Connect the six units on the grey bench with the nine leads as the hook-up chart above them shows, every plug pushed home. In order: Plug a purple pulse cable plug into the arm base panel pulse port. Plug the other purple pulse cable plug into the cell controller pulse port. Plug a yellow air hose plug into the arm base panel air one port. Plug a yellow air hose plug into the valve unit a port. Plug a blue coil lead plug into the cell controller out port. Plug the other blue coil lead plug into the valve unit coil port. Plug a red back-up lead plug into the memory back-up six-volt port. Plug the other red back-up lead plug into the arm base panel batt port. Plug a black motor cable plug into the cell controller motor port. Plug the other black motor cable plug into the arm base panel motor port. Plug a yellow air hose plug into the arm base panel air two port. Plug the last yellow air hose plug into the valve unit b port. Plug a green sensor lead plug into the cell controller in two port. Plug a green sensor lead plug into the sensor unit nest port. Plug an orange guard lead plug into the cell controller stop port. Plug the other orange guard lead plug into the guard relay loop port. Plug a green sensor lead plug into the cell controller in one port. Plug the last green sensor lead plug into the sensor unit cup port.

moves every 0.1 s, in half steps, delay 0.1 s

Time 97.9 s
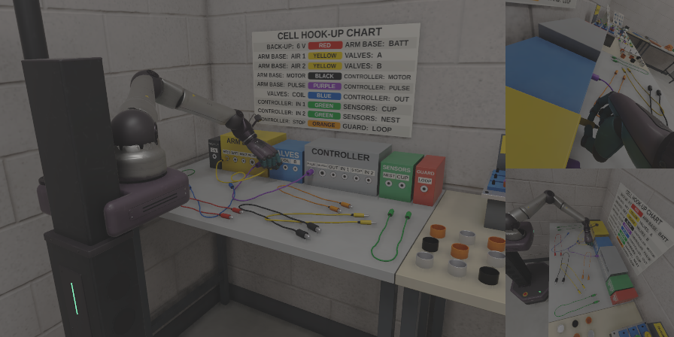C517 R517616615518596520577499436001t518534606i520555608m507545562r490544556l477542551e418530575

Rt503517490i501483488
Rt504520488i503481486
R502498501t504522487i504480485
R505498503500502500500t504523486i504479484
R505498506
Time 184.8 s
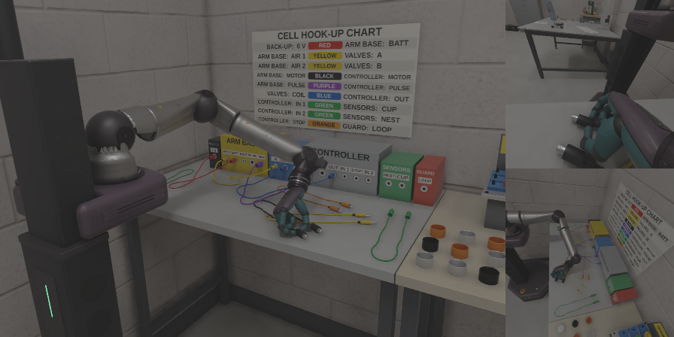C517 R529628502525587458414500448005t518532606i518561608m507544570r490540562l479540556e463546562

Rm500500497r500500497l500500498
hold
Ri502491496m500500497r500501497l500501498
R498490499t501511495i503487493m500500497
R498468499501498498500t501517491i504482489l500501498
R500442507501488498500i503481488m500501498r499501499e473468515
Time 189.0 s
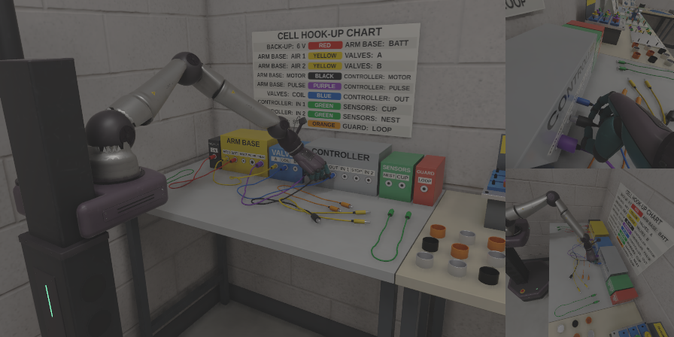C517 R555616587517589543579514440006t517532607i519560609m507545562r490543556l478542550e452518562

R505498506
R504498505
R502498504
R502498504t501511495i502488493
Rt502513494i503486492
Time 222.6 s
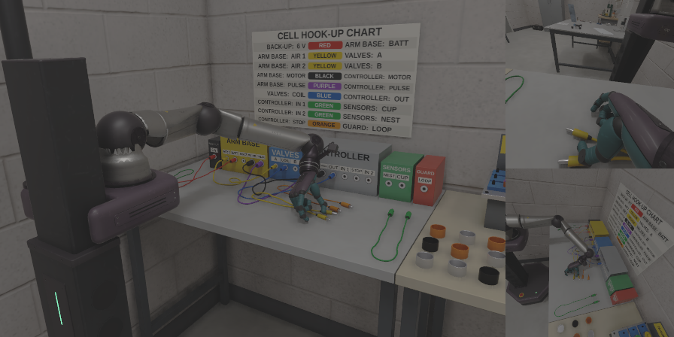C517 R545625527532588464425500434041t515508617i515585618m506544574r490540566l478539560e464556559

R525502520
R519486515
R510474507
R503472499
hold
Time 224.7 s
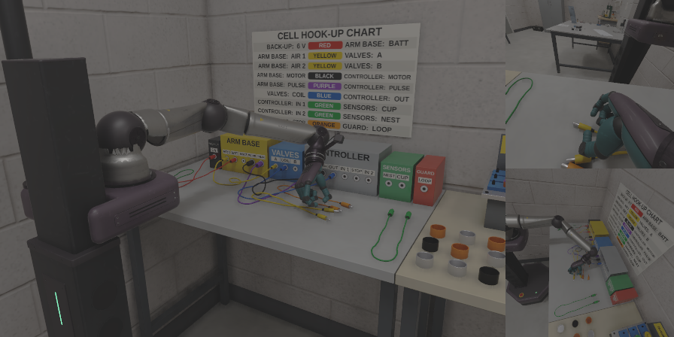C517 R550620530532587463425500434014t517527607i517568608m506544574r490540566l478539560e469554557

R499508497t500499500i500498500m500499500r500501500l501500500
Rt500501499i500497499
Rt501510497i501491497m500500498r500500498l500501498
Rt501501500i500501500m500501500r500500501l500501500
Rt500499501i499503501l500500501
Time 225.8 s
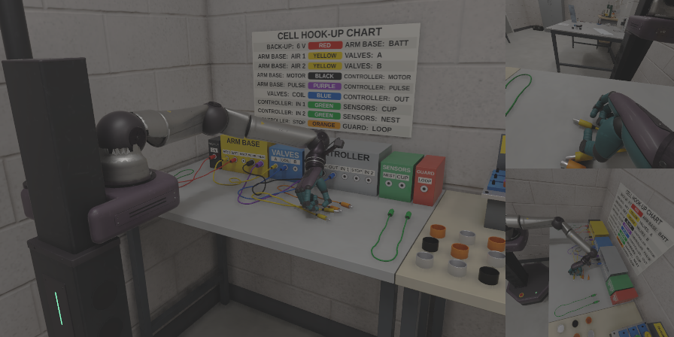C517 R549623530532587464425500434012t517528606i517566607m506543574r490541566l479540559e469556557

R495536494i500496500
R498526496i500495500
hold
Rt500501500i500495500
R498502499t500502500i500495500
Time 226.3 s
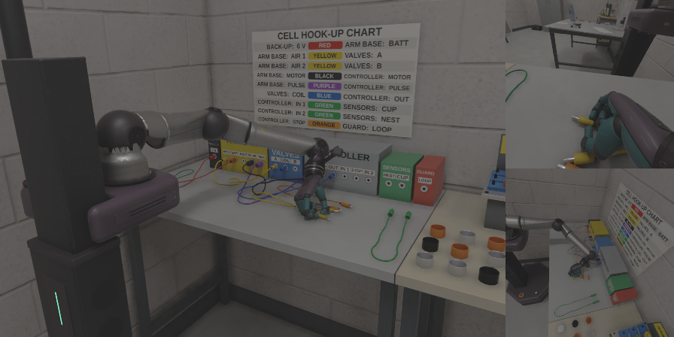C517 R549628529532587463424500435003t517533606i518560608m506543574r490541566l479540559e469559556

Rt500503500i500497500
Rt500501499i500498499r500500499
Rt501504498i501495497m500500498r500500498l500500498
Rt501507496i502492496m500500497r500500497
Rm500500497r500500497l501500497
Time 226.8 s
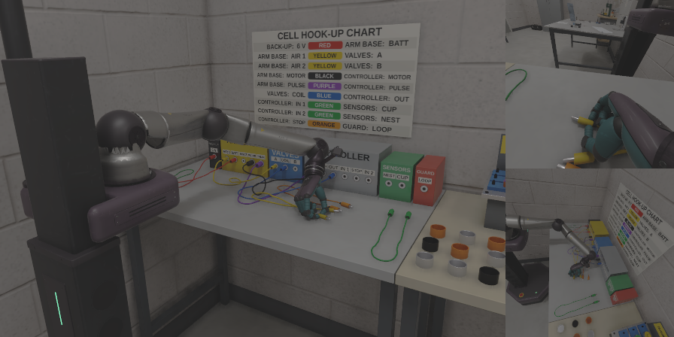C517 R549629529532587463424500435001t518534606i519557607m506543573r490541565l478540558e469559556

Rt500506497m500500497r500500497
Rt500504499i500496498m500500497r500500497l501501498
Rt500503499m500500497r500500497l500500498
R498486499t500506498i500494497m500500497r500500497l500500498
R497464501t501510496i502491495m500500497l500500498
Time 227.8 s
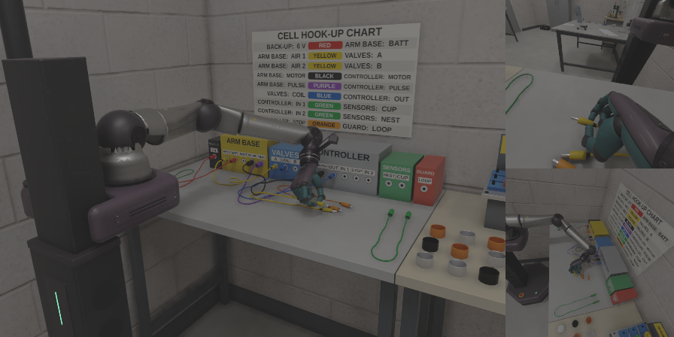C517 R545616535536588469433501426000t517535606i518556608m506544564r490541557l478541552e456549563

R422424594504438501500e348450540
R418446601504438501500e347460528
R413468608504438501500i502491495m500501499r499501499
R411486611503438502500
R411494614503438502500
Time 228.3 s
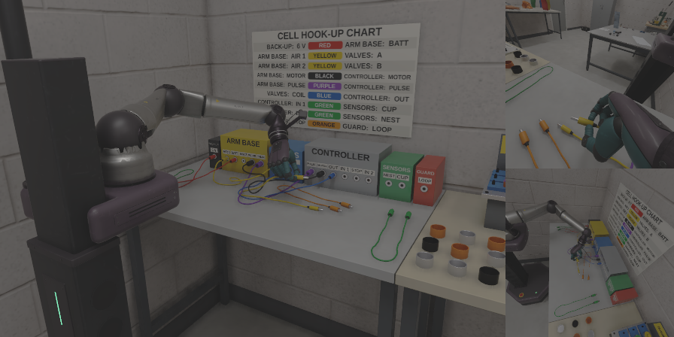C517 R530603555545589489469504405001t517535606i519556608m506545563r490542556l478541551e426540569

R411498614503440502500
R411498614503440502500
R411500614503440502500
R412500612503440502500e407486479
R414498613503440502500e414488477
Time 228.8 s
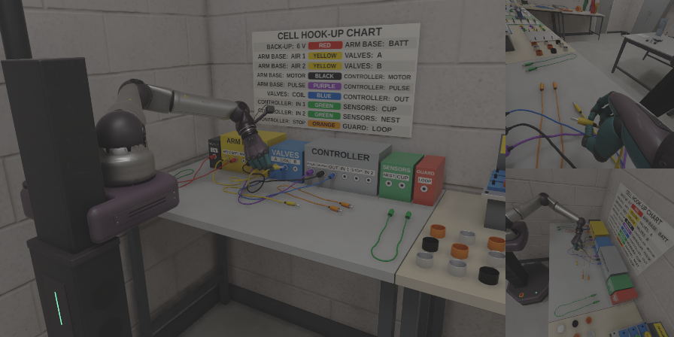C517 R512603578544589509510505401001t517535606i519556608m506545562r489543556l478541551e404535566

R414498613504440505500e424488476
R416500614504438505500
R416502614502438504500
R416510614502438504500
R417522613502438504500
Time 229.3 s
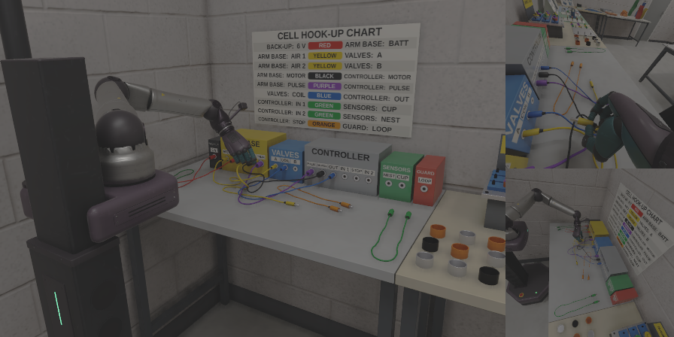C517 R495604602534590527549508413001t517535606i519556608m506545562r489543556l478541551e391533562

R421538611502438504500
R428552603502440504500i501490494
R445558593502450504500t502510495
R472552575501466503500t502512494i502488493
R492540553501480503500t502514493i503487492
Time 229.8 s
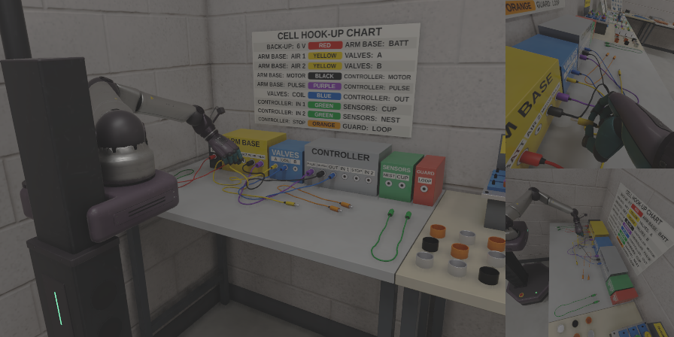C517 R480612624518591538579510439001t517535606i518556608m506545562r489543556l478541551e388535561

Rt503516491i503485490
R502508511502496501500t503512493i499489493l500501499
Rt503509495i501491495
Rr500501500
hold
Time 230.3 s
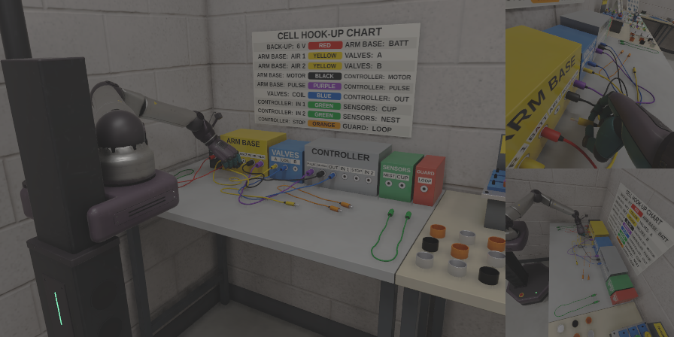C517 R480616629515591539582510444001t516535606i519556608m506545562r489543555l478542550e390537562

hold
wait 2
R499498497
hold
hold
R509498511496512502500
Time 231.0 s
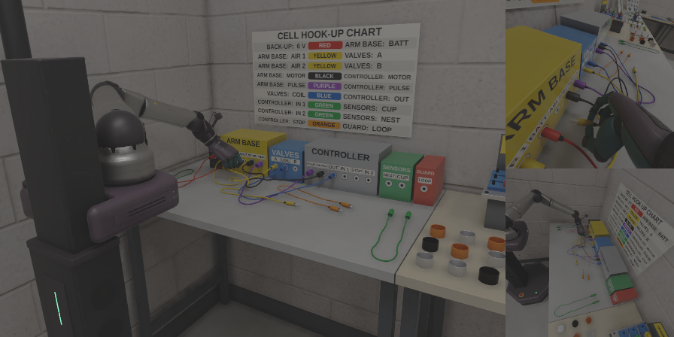C517 R480616629515591539582510444001t516535606i520556608m506545562r490543556l478542550e390537562

R517496521494526505500
R523496530491534506500
R521496529491534506500
R517496521
R512496514498512503500
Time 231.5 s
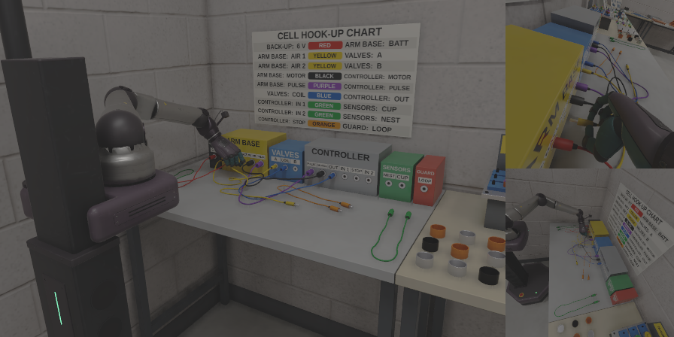C517 R483616634519593531570509430001t516535606i520556608m506545562r490543556l478542550e402542567

R509496508
R507498507
R505498506
R504498505
R505498503
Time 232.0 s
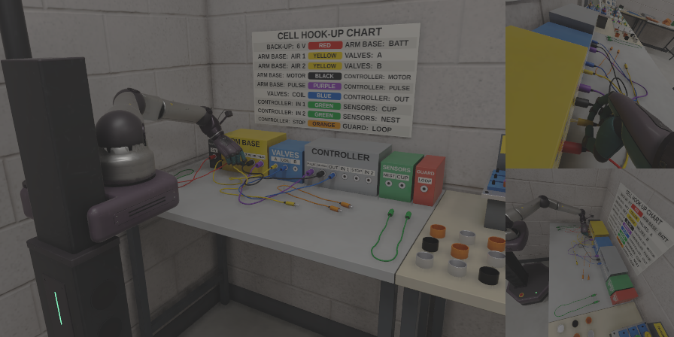C517 R485616636519593531569510428001t516535606i520556608m506545562r490543556l478542550e405543568

R504498505
hold
Rt503512494i501489494
Rt503514493i501487492
R502496501t503515492i500486491
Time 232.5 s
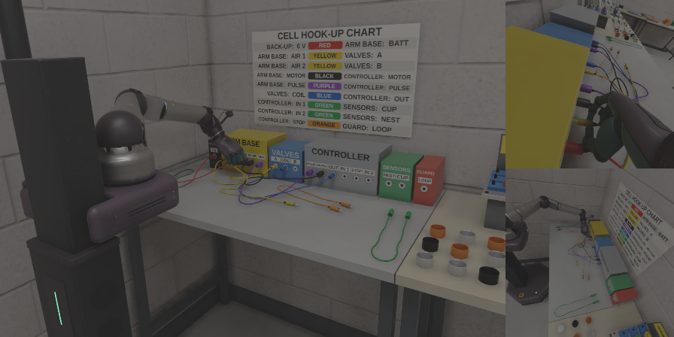C517 R485616636519593530569510428001t517535606i524556609m506545562r490543556l478542550e406544568

Rt503517490i498484489
R501496498500500500500t505518489i502482488
Rt505517490i503484489
Rt505518489i504482488
R503498499t505519488i504481487
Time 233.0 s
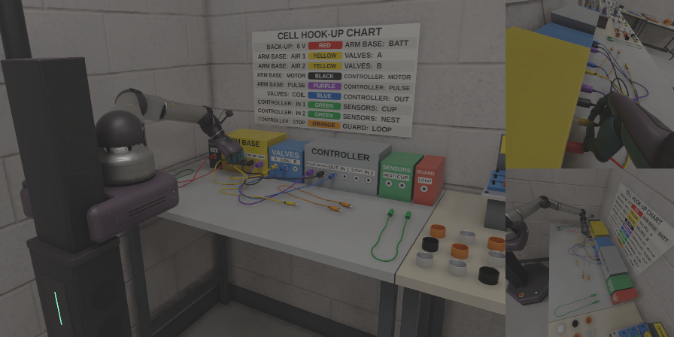C517 R485616637519593531569510428000t515536606i518556608m506545562r490543556l478542550e406544568

R505498506
R508498510
R510498514
hold
R505498506
R502498501
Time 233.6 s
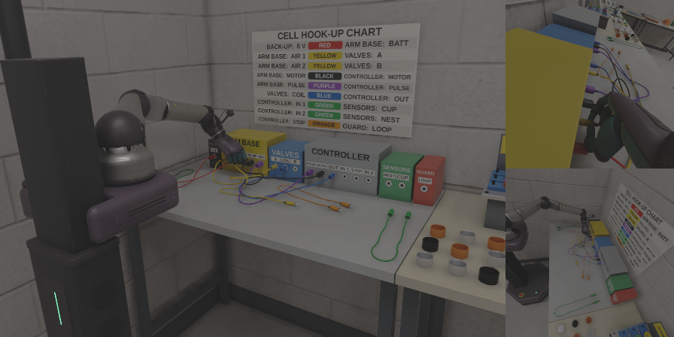C517 R486616638519593530569510428000t514536606i519556609m506545562r490543556l478542550e409545568

hold
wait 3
R500498500t506514493i503486491m500499503r500499502l500499501
R500496500t504503498i500497496m500499506r500498505l501498505
R499496497501498498500t504496502i499505499m500499510r501496507l501497507
R497496493507488493500t504494502i499506499m500500506r500498508l501499504
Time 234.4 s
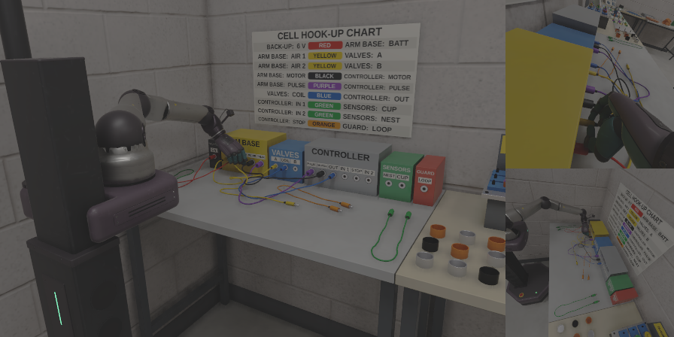C517 R486616638519593531569510428001t516536606i518559608m506544568r490541560l478540555e409544568

R493498485514478488500t503494502i499505500e427494483
R487504476519470487500t501496500i500503500m500500502l500500502
R485510473520468485500t500505499i501496500m500499503l501499503
Rr500500501
R496506485507488493500t499505499i500495500m500500502
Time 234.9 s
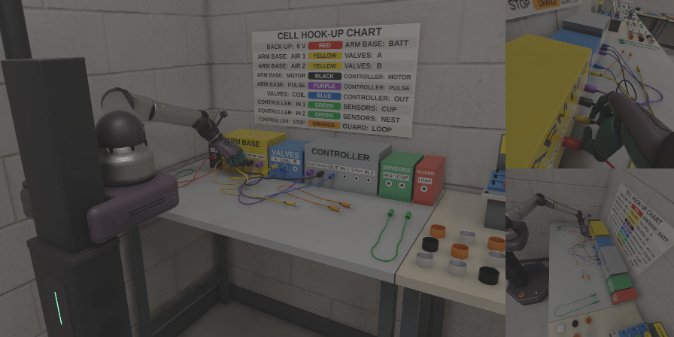C517 R484616636519588544581511442002t518534607i519560608m506543574r490540566l479539559e394542564

Ri499500500l500500501
hold
R501500498t500501500
Rt500502500
hold
Rt500503500
R502500501502502501500
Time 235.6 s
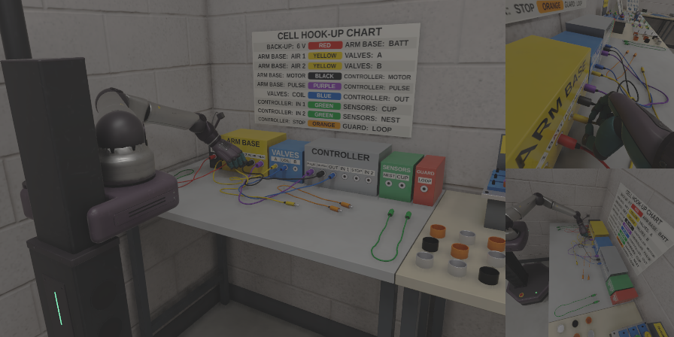C517 R484617636520587545582510444000t518538606i518560608m506544574r490540566l478539560e393542564

R504498505502504501500
R504498508t500498500i500499500
R506498509501504498500t501506496i501492496m500500498r500500498l500500499
R508498510501504498500t502511493i503488494m500500497r500500497l501500497
R506498512t502510495i502490495m500500497
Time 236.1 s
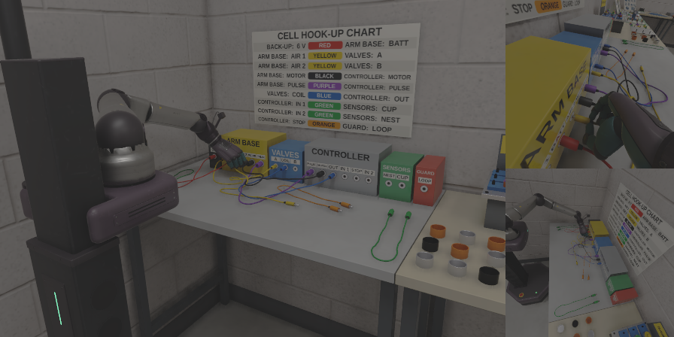C517 R484617637521587544581510442000t517539606i518559608m506544573r490540565l478539558e394543564

R505496513502502501500t502510494i502489494m500500497r500500497
Rt502511494m500500497r500500497l500500498
R504498515i502488494m500500497l500500498
R505502513
R508504510t503512493i502487493m500500497r500501498l500501498
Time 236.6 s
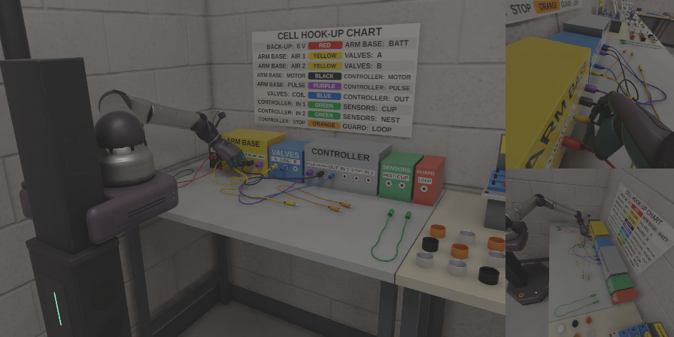C517 R485617637522587544580510440000t516539606i518559608m506544568r490540561l479539555e395544565

R511502508
R511498508t504513492i503486492m500500497r500501498
R510494507t504514492m500501498r500501498l500501498
R507496505500494500500
R504498501500490500500t504515491i503485491r500501498
R503500499
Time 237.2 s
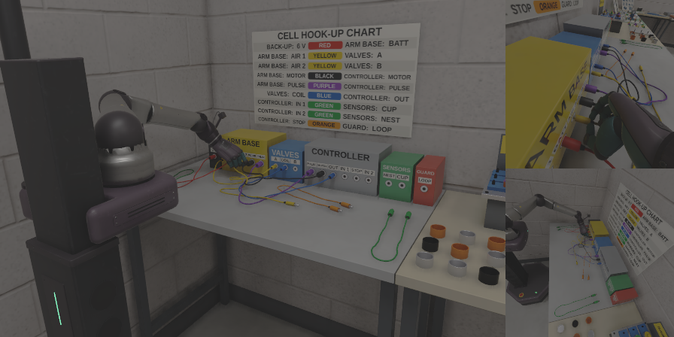C517 R485617637521587544581510442000t516539606i518559607m507545565r490542558l478541552e395544565

Rt504516490i504484491m500500499r500501498
Rt503517489i503483490
hold
hold
R500498500t504518488i504483489m500500499l500501499
R498496499
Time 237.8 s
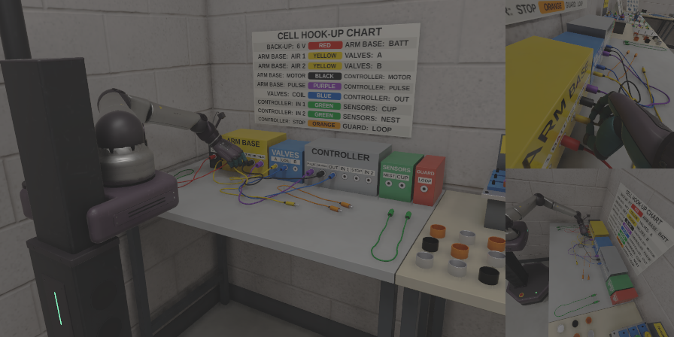C517 R485617637520587545582510444000t516538606i518559607m507545564r490543557l478541552e394543565

hold
R498496499
hold
hold
hold
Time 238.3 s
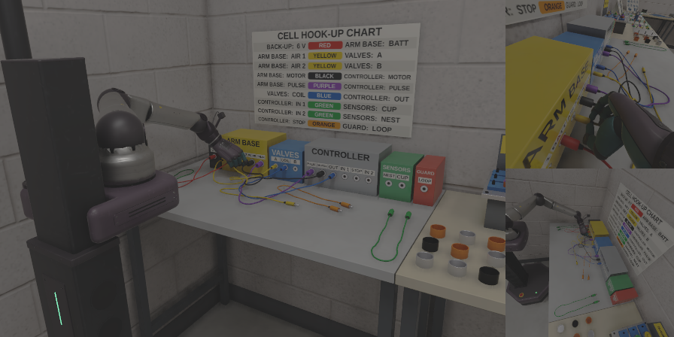C517 R485616637520587545582510444000t517539606i518559607m507545563r490543556l478542551e394542564

R500498500502502501500t504519487i504481488r500501499
R501496503502506501500t504520487
Rt504520486
R503496507i504481487
R504496505501502498500t504520486
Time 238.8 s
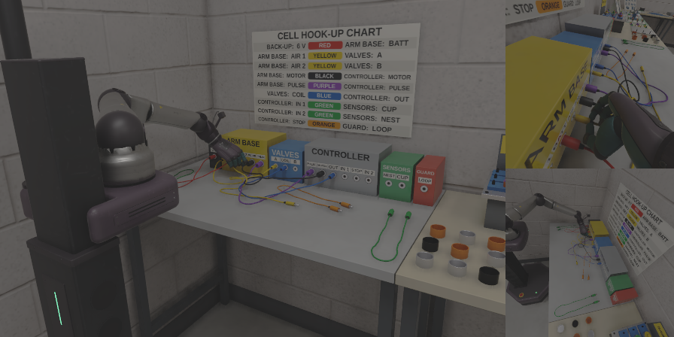C517 R484616637521587544581511442000t517539606i518559608m507545563r490544556l478542551e395543565

R504494505501502498500
R503494507
R502496508
R503498509
R503500509
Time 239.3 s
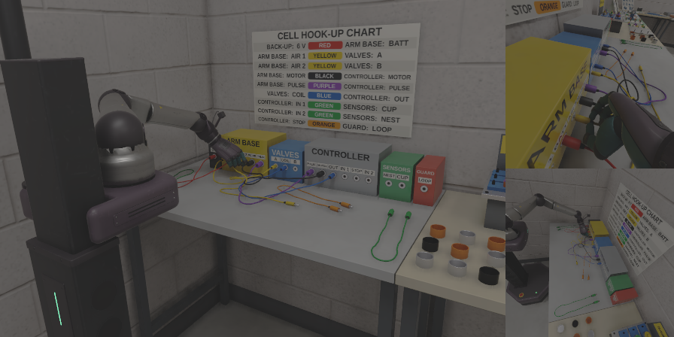C517 R484616637522587544580510441000t517539606i518559608m507545563r490544556l478542551e395544565

R504502508
R507502507
R510500507
R510498507
R510496507
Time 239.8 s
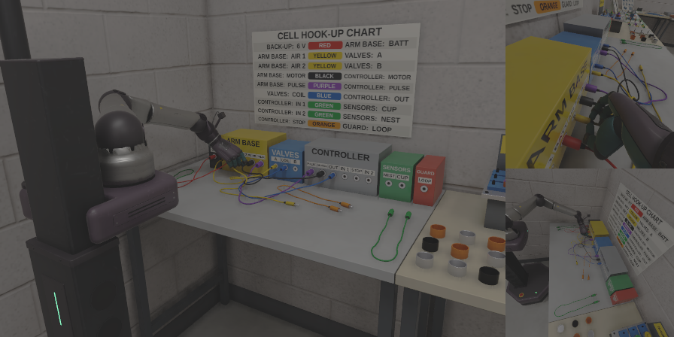C517 R484617637522587544580510441000t516539606i518559608m507545563r490544556l478542551e395544565

R509494508
R508492510
R506492512
R506494512
R506498509
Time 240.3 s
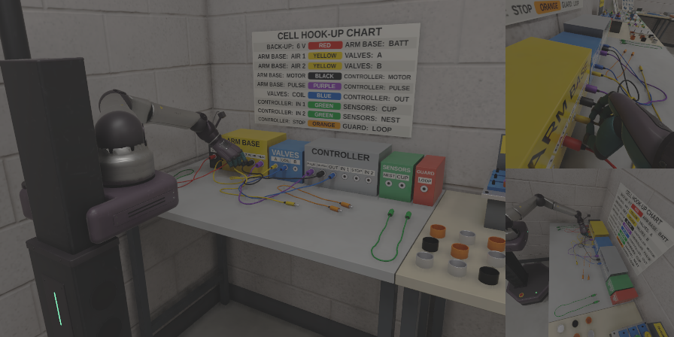C517 R485616637522587544580510441000t516539606i518559608m507545563r490544556l478542551e395544565

R505500503500494500500
R504502498500490500500
R502500497
R502500497
hold
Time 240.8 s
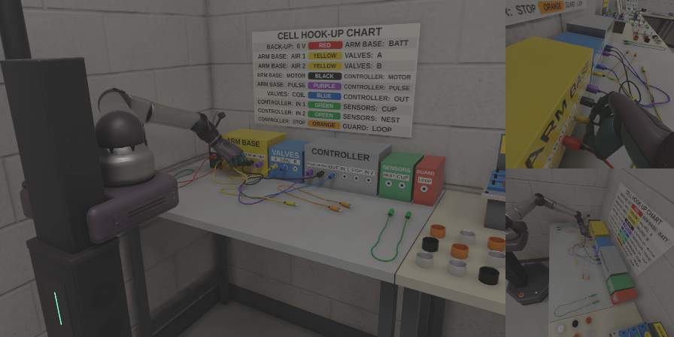C517 R485616637520587545582510444000t517539606i518559608m507545563r490543556l478542551e394543565

hold
hold
R499498497501510491500
R498498496500518483500
R498498499501520481500
R499498502
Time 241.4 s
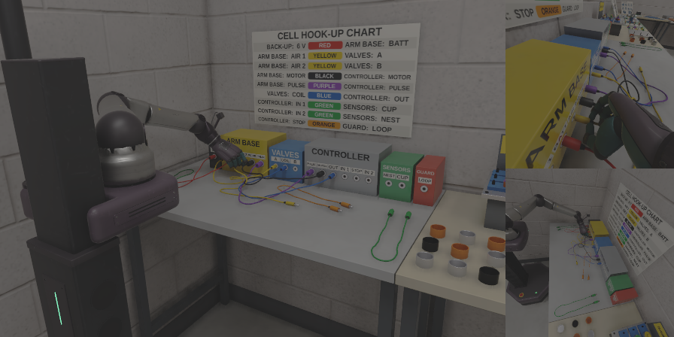C517 R485616637528586543579505439000t517539606i518559608m507545563r490543556l478542551e393547564

R502496504502508494500
R505496506501506498500
R507494507
R506494509
R506496509
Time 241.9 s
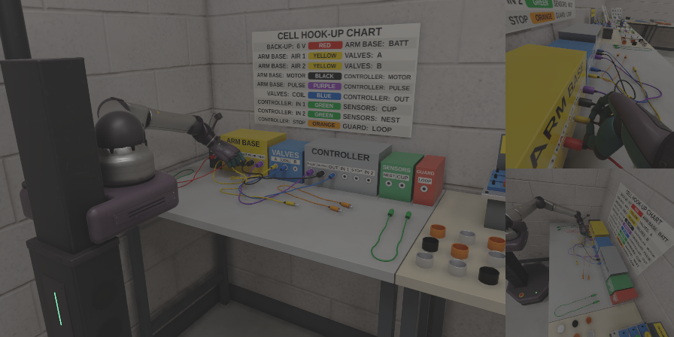C517 R485616637532585542576503435000t516539606i518559608m507545563r490544556l478542551e394550564

R506500509
hold
R510500507
R508496506
R508494506
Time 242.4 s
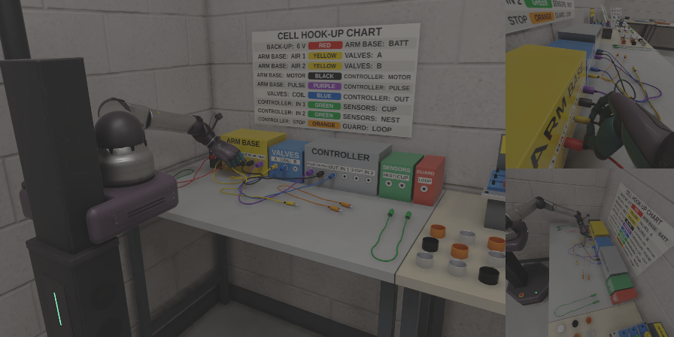C517 R485616637533585542576503435000t515539606i518559608m507545563r490544556l478542551e394550565

R507494507
R506496509
hold
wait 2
R508498510t506521485i505479486
R509498511
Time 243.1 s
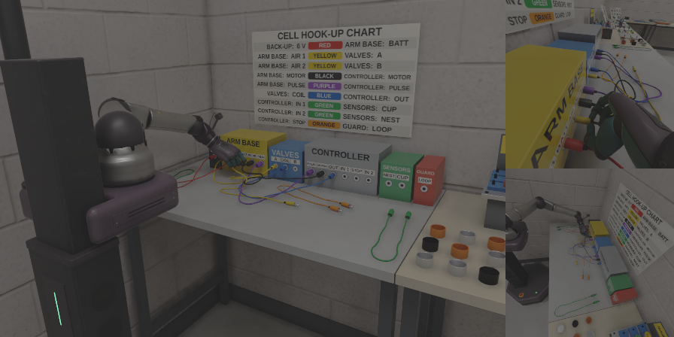C517 R485616637533585542576503435000t515539606i518559608m507545563r490544556l478542551e394550565

R510496514
R509496516
hold
R506500509
hold
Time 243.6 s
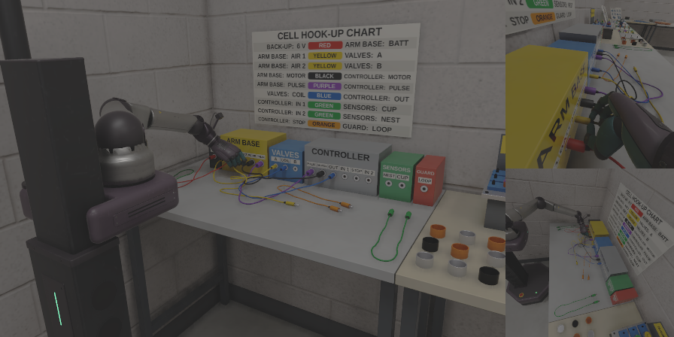C517 R485616638533585542576503435000t515539606i518559608m507545563r490544556l478542551e395550565

R509500508
R509498508
R509496508
hold
R507498507500498500500
R505500503500494500500
R502500497500490500500
R503500495
hold
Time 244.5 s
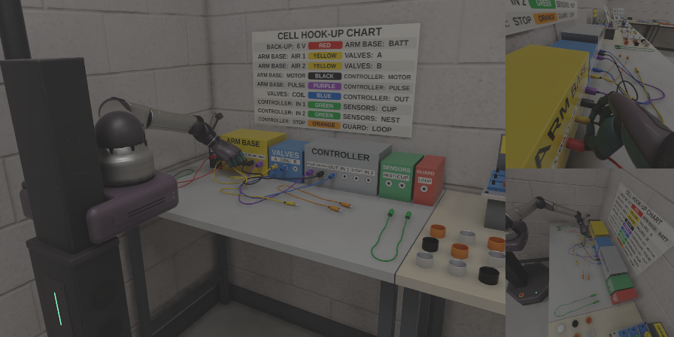C517 R485616638531585543578503438000t516539606i518559608m507545563r490544556l478542551e394549565

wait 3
R502500497t504520486i504481487m500500501r500499501
Rt503510493i502489493m500499505r500498503l501498503
R501498496t502498499i500499499m500501507r500499505l501498506
R500494493t502494501i500502500m500499509r500498506l501498507
R501474488t502494501i500503501m500498505r500499505
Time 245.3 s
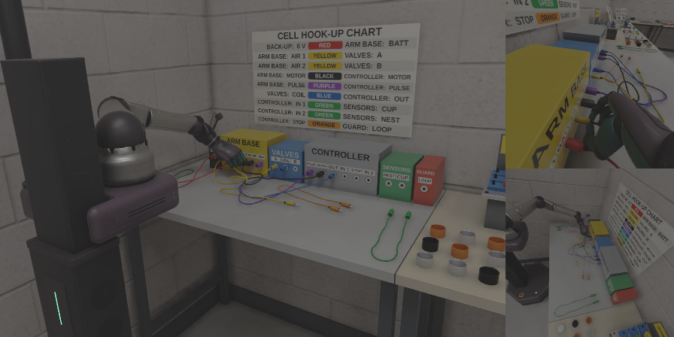C517 R486616638531585543578503438000t516537606i518558607m507544568r490542560l479540555e393549564

R502454480500504500500t501491501i499507501m500499504r500499504l500499504
R514438451500512500500t500492500i499507500m500500502r500500505l500500502e483466493
R529434423499524502500t499495500r500500503
R546444395499532502500
R557458379497536501500
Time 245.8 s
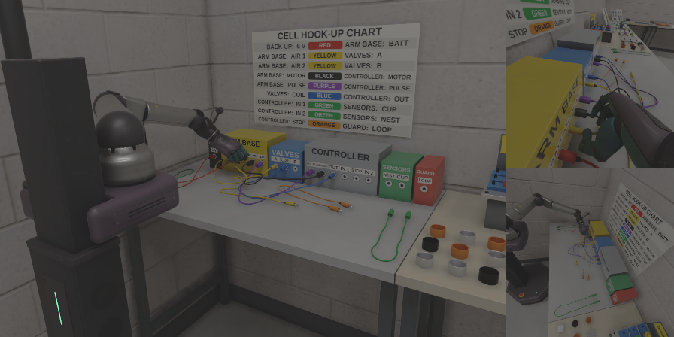C517 R488607630533585541574503433013t517527607i517567608m507543574r490541566l478539560e390542563

R566474370497538501500
R570486368497540501500
R571494367497540501500
R573498368497540501500e531498512
R573498368496540502500e537502513
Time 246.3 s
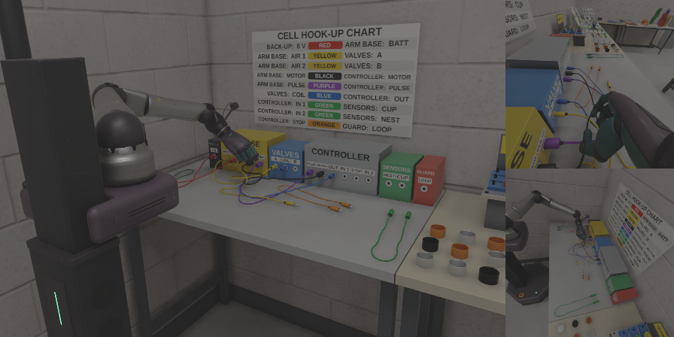C517 R502603605542586530554503416013t517527607i517567608m507543574r490541566l478539560e393538563

R573498368496540502500
R573500368496540502500
R573506368497540501500
R570520371499540502500
R567540376499542502500
